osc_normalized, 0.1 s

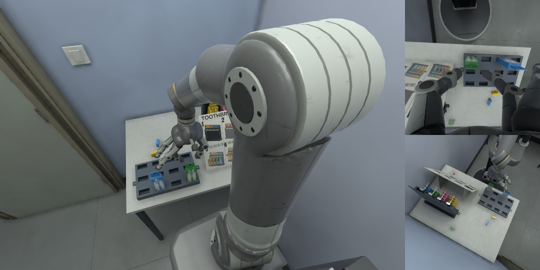R 402 17 227, -12 5 -99, 12 99 3, 44, tips 0 -35 176, 30 124 157, 0 32 178, -30 124 157. Base. Head -23 49. Camera 12 126 819, 60 -26 -75, -39 -92 0

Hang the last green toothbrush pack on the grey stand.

[-0.001, -0.002, -0.030, 0.006, -0.003, 0.007, 0.41, 0.000, 0.000, 0.000, 0.000, 0.000, 0.000, 0.000, 0.000, 0.000, 0.000, 0.000, 0.000, 0.000, 0.000, 0.000, 0.000, 0.000]
